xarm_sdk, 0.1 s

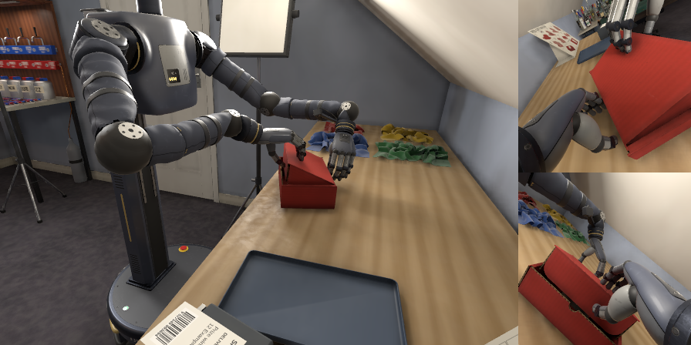R 491 8 879, 39 27 -88, 73 49 47, 40, tips 16 18 124, 21 74 126, 4 72 125, -13 70 122, -27 70 109. L 599 125 807, -19 -11 -98, -23 97 -7, 55, tips 15 -12 125, 21 -82 125, 4 -82 125, -13 -83 122, -28 -85 109. Base. Camera 684 -795 1177, -32 87 -39, 94 35 0
right.set_servo_cartesian([491.2, 8.0, 878.7, 151.7, -0.2, 124.1])
right.set_gripper_position(350)
right.move_thumb(16.1, 18.5, 124.4)
right.move_index(21.5, 73.9, 125.7)
right.move_middle(4.2, 72.2, 125.0)
right.move_ring(-12.8, 69.7, 121.5)
right.move_little(-27.4, 70.1, 109.1)
left.set_servo_cartesian([599.2, 124.8, 806.6, -176.1, -12.0, -167.3])
left.set_gripper_position(491)
left.move_thumb(14.8, -11.7, 124.6)
left.move_index(21.4, -82.3, 125.4)
left.move_middle(4.1, -82.0, 125.1)
left.move_ring(-12.5, -83.1, 121.8)
left.move_little(-27.5, -85.2, 109.1)
base.move(0.0, 0.0, 0.0)

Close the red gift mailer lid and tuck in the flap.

right.set_servo_cartesian([490.2, 6.1, 867.7, 149.6, 0.0, 124.1])
right.set_gripper_position(323)
right.move_thumb(15.2, 22.2, 124.2)
right.move_index(21.4, 73.1, 125.8)
right.move_middle(4.3, 72.6, 125.0)
right.move_ring(-12.8, 69.7, 121.3)
right.move_little(-27.3, 70.8, 109.0)
left.set_servo_cartesian([597.9, 123.9, 805.9, -176.1, -12.3, -167.6])
left.set_gripper_position(496)
left.move_thumb(15.1, -11.0, 124.7)
left.move_index(23.1, -82.9, 125.6)
left.move_middle(4.1, -82.1, 125.2)
left.move_ring(-12.5, -83.3, 121.8)
left.move_little(-27.5, -84.3, 109.1)
base.move(0.1, 0.0, 0.0)
